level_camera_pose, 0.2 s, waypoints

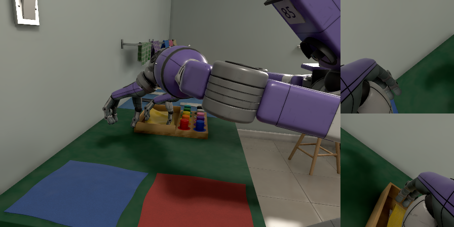R -33 334 985, -17 99 3, -98 -17 14, 75, tips 15 2 124, 21 92 125, 4 92 125, -13 92 122. L -129 256 731, -11 99 3, 96 12 -25, 45, tips 15 -16 124, 21 -76 126, 4 -77 125, -13 -77 122. Base. Camera 385, 2 29 96, 100 -6 0
R492584496483599503402483514075t500500500i500500500m500500500r500500500 L468564433489599503596512475045t500500500i500500500m500500500r500500500 B500500500

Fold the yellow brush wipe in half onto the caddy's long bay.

R492584496483599502402483514075i500501500 Li501501500
